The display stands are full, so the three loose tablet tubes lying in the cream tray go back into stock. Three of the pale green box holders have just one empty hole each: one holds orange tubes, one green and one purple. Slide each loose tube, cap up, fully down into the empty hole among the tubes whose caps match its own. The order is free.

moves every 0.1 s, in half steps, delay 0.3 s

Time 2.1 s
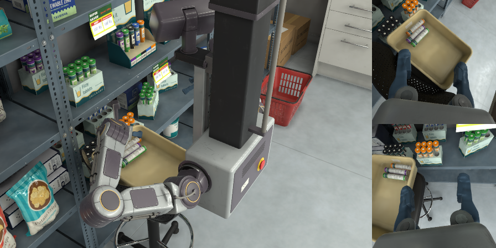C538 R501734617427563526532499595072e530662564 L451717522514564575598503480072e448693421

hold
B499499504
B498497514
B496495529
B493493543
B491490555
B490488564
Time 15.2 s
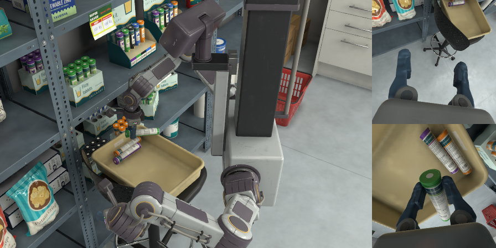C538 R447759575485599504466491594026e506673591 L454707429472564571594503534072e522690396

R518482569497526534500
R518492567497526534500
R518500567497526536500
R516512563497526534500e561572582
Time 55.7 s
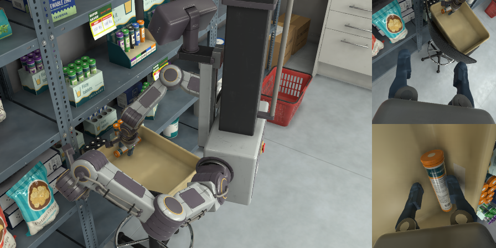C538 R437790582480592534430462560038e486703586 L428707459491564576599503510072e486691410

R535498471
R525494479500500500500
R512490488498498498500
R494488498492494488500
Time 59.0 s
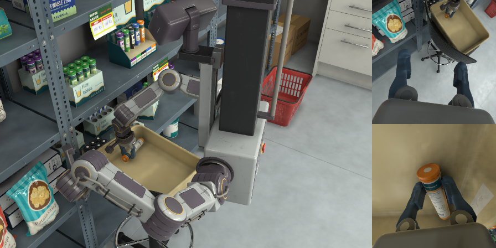C538 R440792576506599511410500544027e484706583 L428707459491564576599503510072e486691410

hold
hold
hold
R500484500
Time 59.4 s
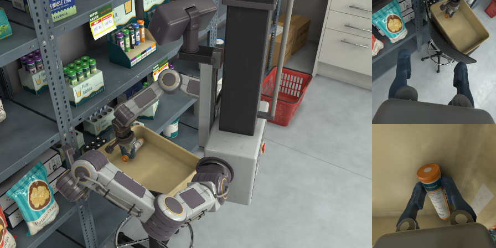C538 R440792576506599511410500544026e484706583 L428707459491564576599503510072e486691410

R500464500
R498430500
R500402502498502500500
R504390508496504504500
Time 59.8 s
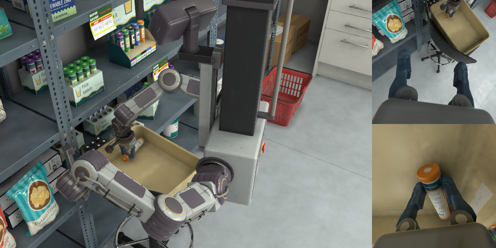C538 R440791576505599511410500544026e484706583 L428707459491564576599503510072e486691410

R509396516494508508500
R513414526490512512500
R517430533487518516500
R521444541483522521500
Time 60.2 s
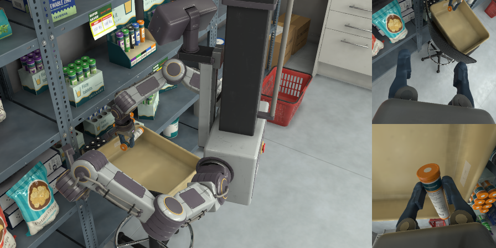C538 R441773577503600509411498546026e490694587 L428707459491564576599503510072e486691410

R524452547481524525500
R526458551479526527500
R526462551477526529500
R526466553477528529500
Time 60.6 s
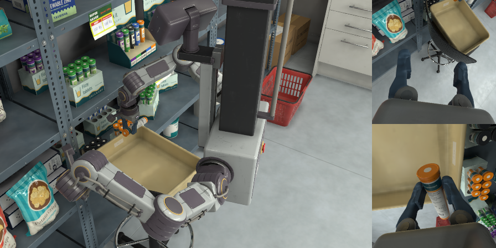C538 R444762583491600501418492557026e500688601 L428707459491564576599503510072e486691410

R524470553479528527500
R524476555479526527500
R524484555479526527500
R526492557479526529500
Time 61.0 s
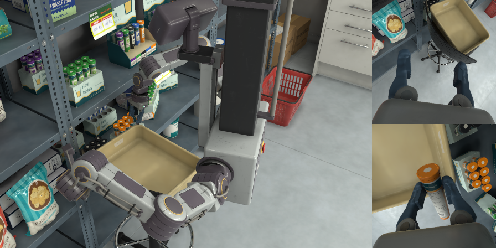C538 R448756591475597491429488569026e512688613 L428707459491564576599503510072e486691410

R526500559479528529500
R524510561479528529500
R524520563479528529500
R524530563479526529500
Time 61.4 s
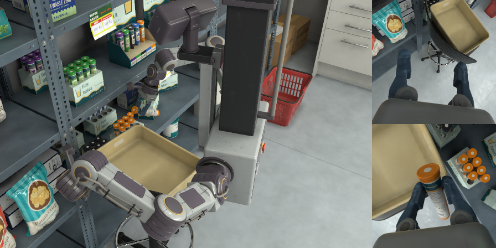C538 R453754603455588484445487583026e532697627 L428707459491564576599503510072e486691410

R524540565479526529500
R526546567479528529500
R526550569479528529500
R526550569479528529500
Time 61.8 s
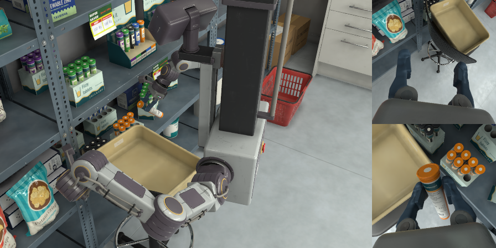C538 R456757612440578482459490591026e544707632 L428707459491564576599503510072e486691410

R524548567479526527500
R518534547485518519500
R509516526492510510500
hold
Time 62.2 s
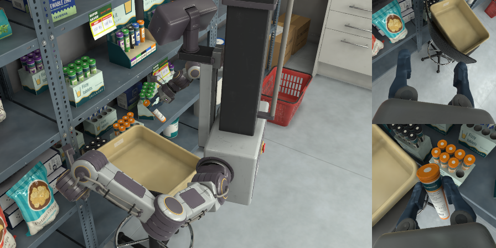C538 R461767625424563484478498598026e562724631 L428707459491564576599503510072e486691410

hold
hold
R492500506498500514500
R486502514495500528500
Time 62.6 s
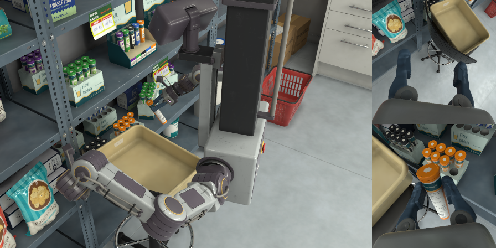C538 R462769629420559486483500598026e565727630 L428707459491564576599503510072e486691410

R483504523493500538500e512506496
R483502525493500540500
R485502527493500542500
R483502527493500542500
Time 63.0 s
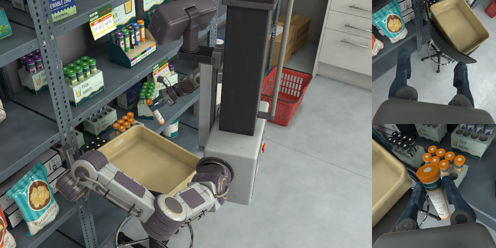C538 R461769630415550485482501598026e566728630 L428707459491564576599503510072e486691410

R485504529495502542500
R487502530495502542500
R487500526495500542500
R483500517493496542500
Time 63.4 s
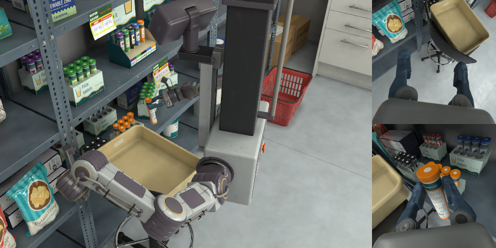C538 R457770635405528483482501598026e564727630 L428707459491564576599503510072e486691410

R478504507493496540500
R474510503493498538500
R466518499493498534500e431602470
R460526497493500528500e445610462
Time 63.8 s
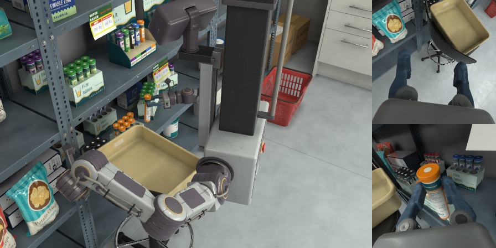C538 R455770640402504483483499599026e546723633 L428707459491564576599503510072e486691410

R470530495495500518500
R486528496
R502524500
R508520504500502498500
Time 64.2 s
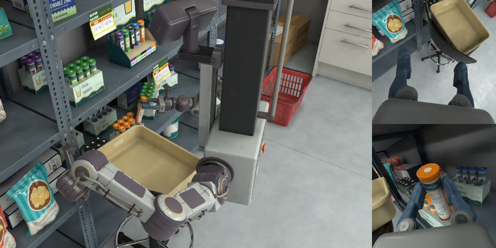C538 R448773640403484481481499598026e531743627 L428707459491564576599503510072e486691410

R494516502502502488500e512484510
R478516497505502474500
R470518495507500464500
R470520495507498464500
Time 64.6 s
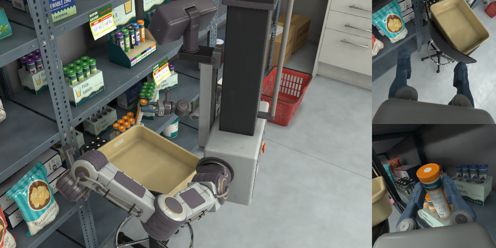C538 R448777640403484482482500598026e530747625 L428707459491564576599503510072e486691410

R480516497505498474500
hold
R498502500502500496500
hold
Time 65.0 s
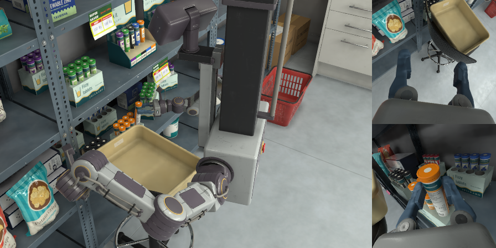C538 R443780639402504482482500598026e531737629 L428707459491564576599503510072e486691410

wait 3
R502500502
hold
hold
R494516500504500490500
R486532498503500484500
R488552500503500484500
R494560500
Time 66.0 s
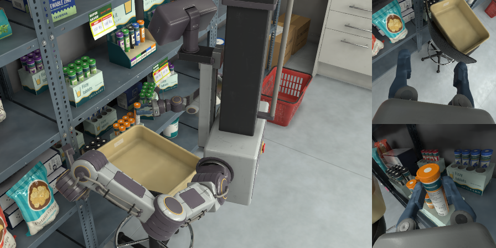C538 R443780639402506482482500598026e531736629 L428707459491564576599503510072e486691410

R498562500
R500556500
R500542500
R502528500
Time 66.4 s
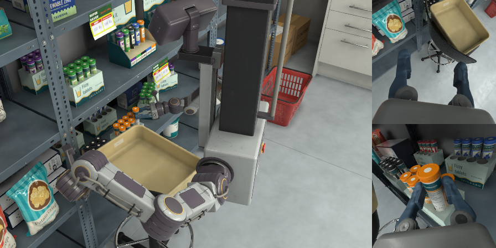C538 R441788639403513482481500598026e528739628 L428707459491564576599503510072e486691410

hold
R500506502
R500502502
hold
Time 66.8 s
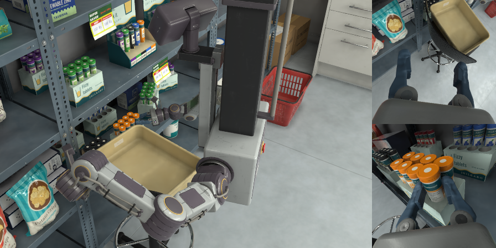C538 R441796639403514482482499598026e526748623 L428707459491564576599503510072e486691410

hold
R500500500500500500512
hold
hold
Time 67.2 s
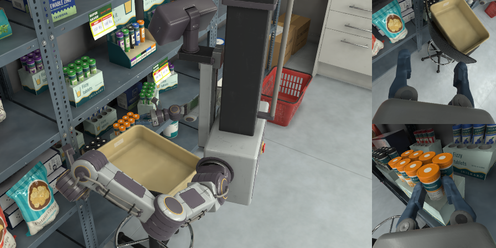C538 R441797639403514482482499598026e526749623 L428707459491564576599503510072e486691410

hold
R504500502
R522498505
R544496509
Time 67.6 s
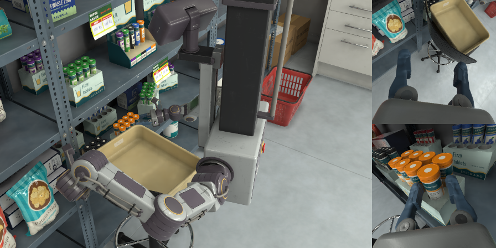C538 R441797639403514482482499598038e526749623 L428707459491564576599503510072e486691410

R564484504502502494500
R574472500502506486500
R574452490503510476500
R567438480503512468534e637384535
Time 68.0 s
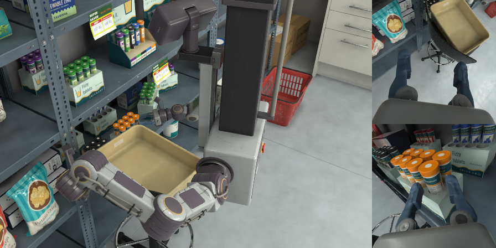C538 R446796640403514482482499598038e528747624 L428707459491564576599503510072e486691410

R559426464501512464500
R554420448499510462500
R550414442499508462500
R550414448501506462500
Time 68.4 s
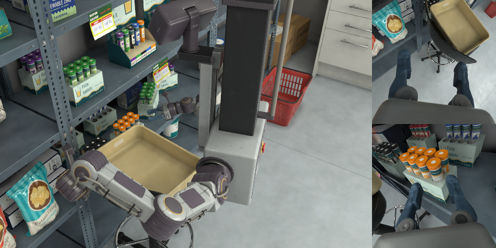C538 R458788639405528491490499599041e542728632 L428707459491564576599503510072e486691410

R539436469503506470500
hold
hold
hold
